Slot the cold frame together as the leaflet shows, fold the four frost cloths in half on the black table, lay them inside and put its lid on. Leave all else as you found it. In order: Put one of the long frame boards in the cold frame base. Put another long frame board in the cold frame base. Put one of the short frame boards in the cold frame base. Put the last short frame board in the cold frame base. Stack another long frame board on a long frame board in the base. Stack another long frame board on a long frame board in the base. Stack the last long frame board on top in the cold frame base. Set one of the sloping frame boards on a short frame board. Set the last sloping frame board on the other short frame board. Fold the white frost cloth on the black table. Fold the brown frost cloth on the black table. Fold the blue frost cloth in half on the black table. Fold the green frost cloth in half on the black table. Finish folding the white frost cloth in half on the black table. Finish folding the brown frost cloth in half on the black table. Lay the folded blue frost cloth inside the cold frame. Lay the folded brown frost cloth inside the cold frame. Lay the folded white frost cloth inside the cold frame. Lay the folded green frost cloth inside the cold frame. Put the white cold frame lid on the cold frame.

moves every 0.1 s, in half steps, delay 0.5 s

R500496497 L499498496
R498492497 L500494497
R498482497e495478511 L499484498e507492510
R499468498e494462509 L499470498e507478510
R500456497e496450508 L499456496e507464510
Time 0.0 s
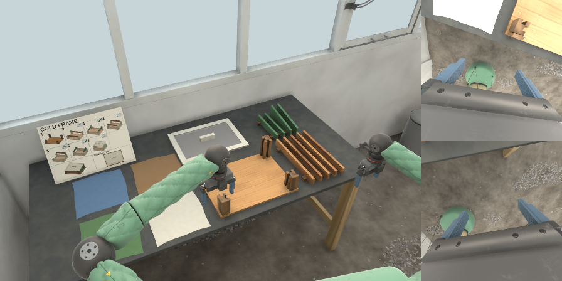C540 R667781507500600500589500546110e738745403 L499753462500600500589500546110e410712373

R499446496e495446511 L499446496e507458510
R499440496e495442511 L499440496e509454509
R500448497e495446511 L500448497e508462511
R500454497e495448511 L500454497e508464511
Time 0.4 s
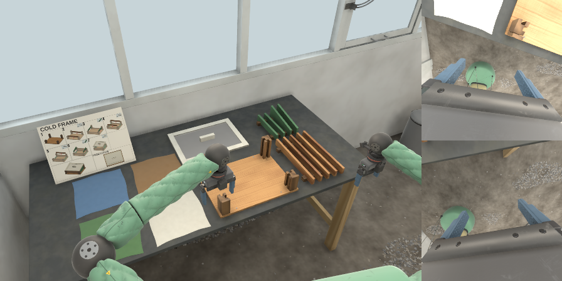C540 R667778507500600500589500546110e738742403 L499750463500600500589500546110e410710373

R499454498e495448511 L499458498e507464510
R498458497e495450511 L498458497e507464510
R499458496e495452511 L498458497e507466510
R500454497e495450511 L499458496e507466510
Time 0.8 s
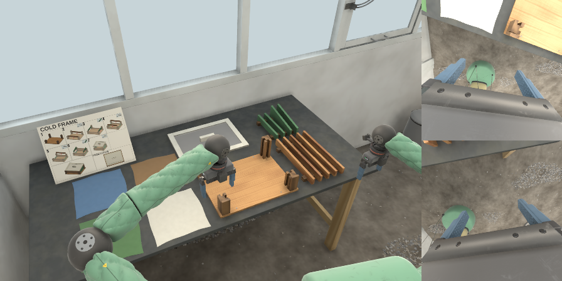C540 R667768507500600500589500546110e738733403 L499740462500600500589500546110e410700373

R499458496e495452511 L499460496e507468510
R498458497e494454512 L500458497e508468511
R498458497e495452511 L499458498e508466511
R500458497e495452511 L500460497e508466511
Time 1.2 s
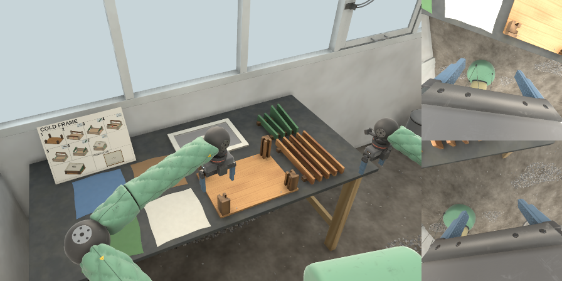C540 R667759507500600500589500546110e738725403 L499731463500600500589500546110e410691373

R500458497e495450511 L499458496e507466510
R499460496e495450511 L499460496e507468510
R498468497e495454511 L498470497e505474511
Re495468511 L498484497e505486511
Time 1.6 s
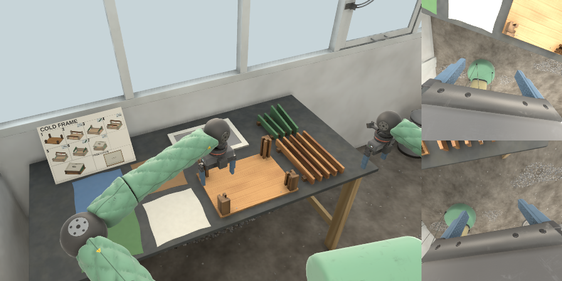C540 R667751507500600500589500546110e738717403 L499723463500600500589500546110e410683373

R499490498
L500500497
hold
hold
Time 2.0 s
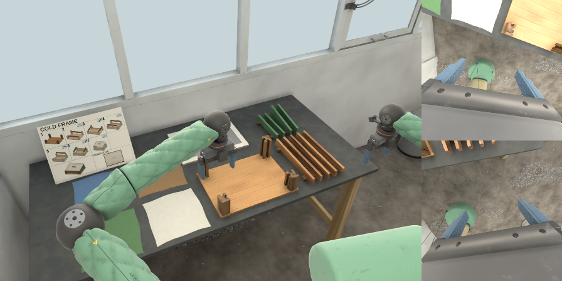C540 R667744507500600500589500546110e738709403 L499716462500600500589500546110e410676373

hold
B501499500
B504498499
B508497499
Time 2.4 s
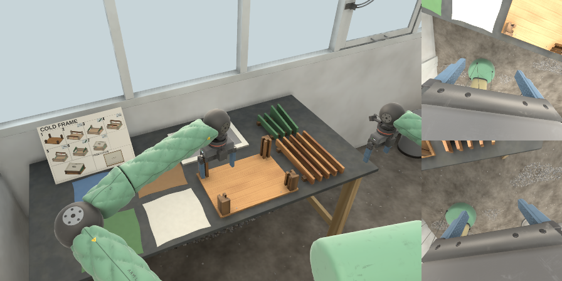C540 R667744507500600500589500546110e738708403 L499716463500600500589500546110e410675373

B512495498
B516493497
L499498498 B520491497
B523489497
B526488496
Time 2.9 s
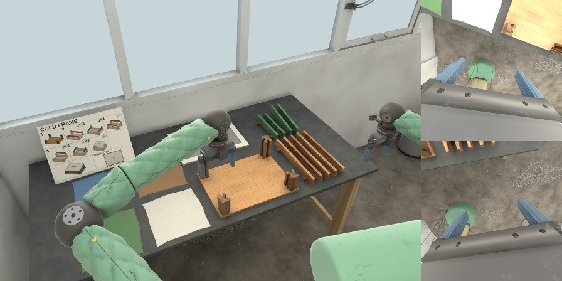C540 R668743507500600500589500546110e738708405 L499715463500600500589500546110e410675376

B528487495
B531486495
B534485495
B535484494
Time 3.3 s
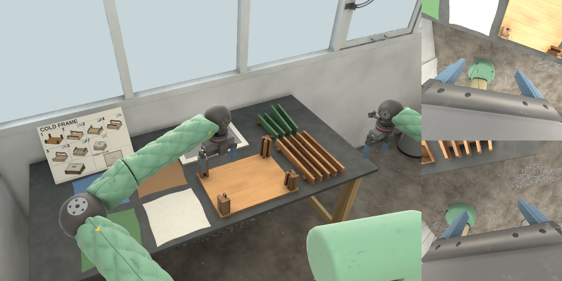C540 R669744515500600500589500545110e739707412 L500716472500600500589500545110e410675385

B536483494
B539482493
B539482493
B539482494
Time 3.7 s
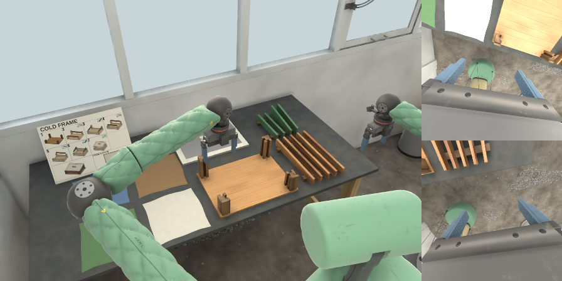C540 R671743527500600500590500544110e739708423 L502716486500600500590500544110e411675402

B540482494
B539483494
B540482493
B538483494
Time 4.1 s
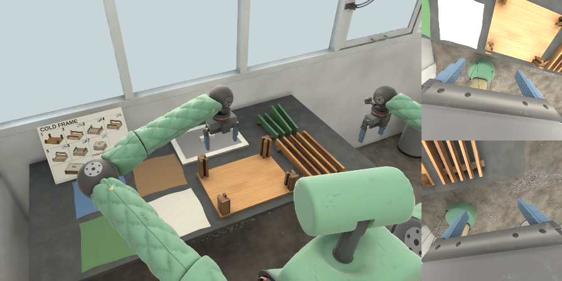C540 R675744542500600500591500542110e741708437 L505716505500600500591500542110e412675422

B537483494
B534484494
B534484494
B531486495
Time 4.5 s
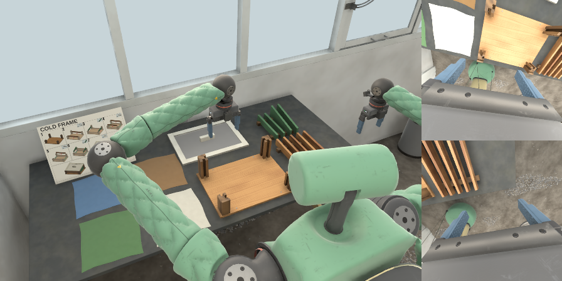C540 R678744558500600500591500540110e743708452 L507716523500600500591500541110e413675442

B527488496
B525488496
B522490496
B518492497
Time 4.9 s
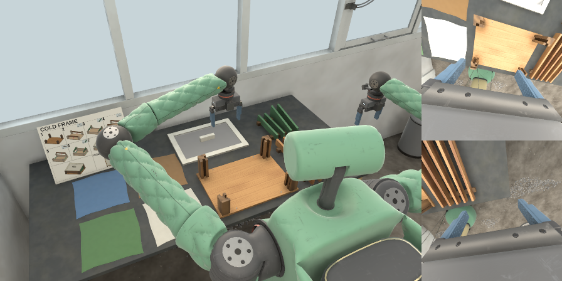C540 R682744572500600500592500539110e745708465 L511716541500600500592500539110e415675461

B515493498
B511495498
B508497499
hold
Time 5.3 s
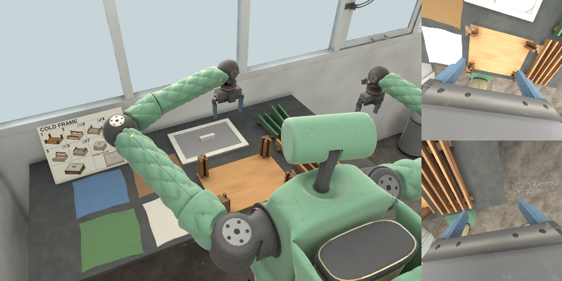C540 R685743583500600500593500538110e746708475 L513716554500600500593500538110e416675475

hold
hold
hold
hold
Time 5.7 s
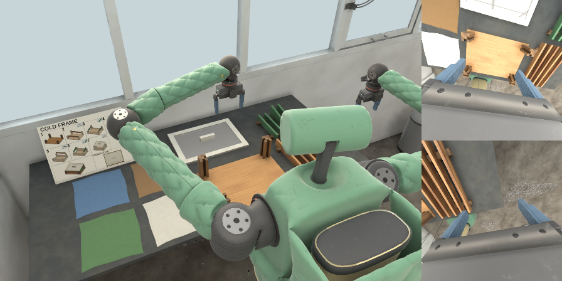C540 R686744589500600500593500537110e747708479 L515716561500600500593500537110e417675481

hold
hold
hold
hold
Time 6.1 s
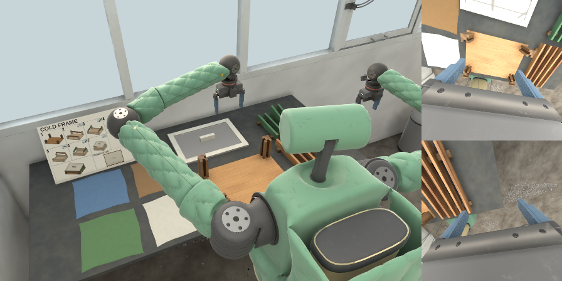C540 R686743589500600500593500537110e747708479 L514715561500600500593500537110e417675481

R487500492500500500497 L489498488
R472504488500500500490 L478502479
R451510484 L460504465
R433516479500500500491 L446506453
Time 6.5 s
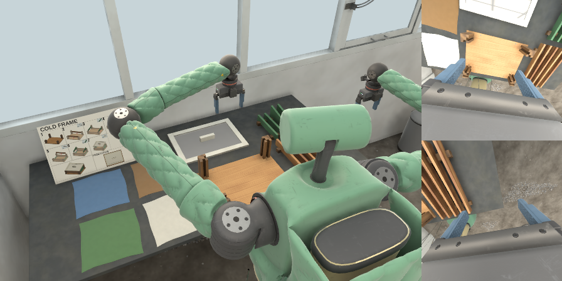C540 R686744590500600500593500537110e747708480 L514716562500600500593500537110e417675481

R417520474 L433510442
R410522471500500500491 L429512436
R406526469 L424512432e448512434
R403526469501500502491 L424510432
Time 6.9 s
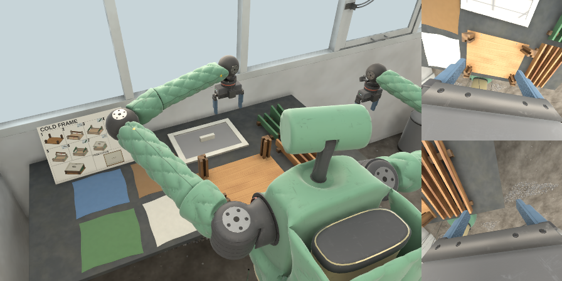C540 R683745588500600500593500537100e746707481 L512716559500600500593500537110e413676477

R403526469 L424510432
R405524470500500500491 L426512432
R406526472 L425514431
R402526470500500500491e455428567 L424516429e455520417
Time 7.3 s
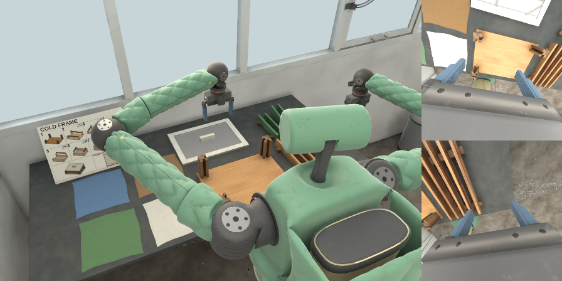C540 R666750584501600500593500537082e744702486 L498719548500600500593500537110e400679464

R403526469e450424568 L426516428e461514415
R406524469501500502492e443430571 L430516427
R406530469 L432518423
R407532471500498503493e423422578 L435518424
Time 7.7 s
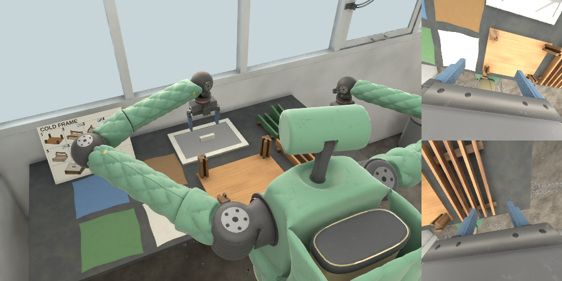C540 R646756578501600500593499537064e739693496 L482722534500600500593500537110e389683446

R414542473 L435520424
R422556475500500500497e408438581 L434520422
R436572477e406446578 L435520421
R453580482e402450573 L441522422
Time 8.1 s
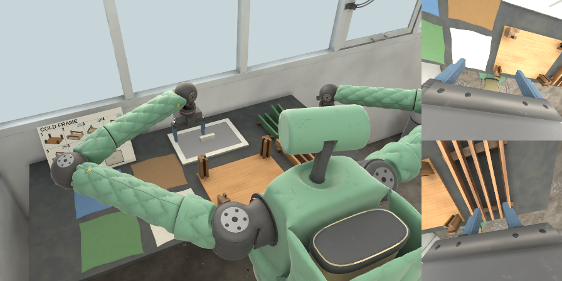C540 R625762573501600500593499537047e729680509 L467726520500600500593500537110e380686425

R468580486e408456564 L443524418
R481570491e424474552 L445524417
R494552495e448492537 L445524414
R499534496e472508526 L446526415
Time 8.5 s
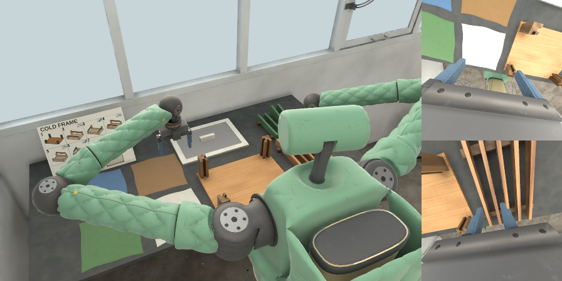C540 R608773568501600500593499537037e713667523 L453730504500600500593500537110e375690403

R500512497 L450524418
R502504499 L450526418
L447526417
L449524419
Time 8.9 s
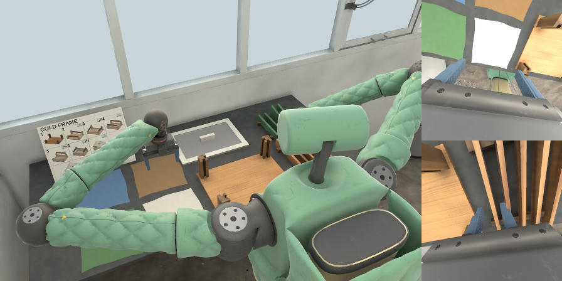C540 R602789566501600500593499537037e699661533 L441736488500600500593500537110e373694379

L449524419
L449526419
L449526416
L450526418e541510406
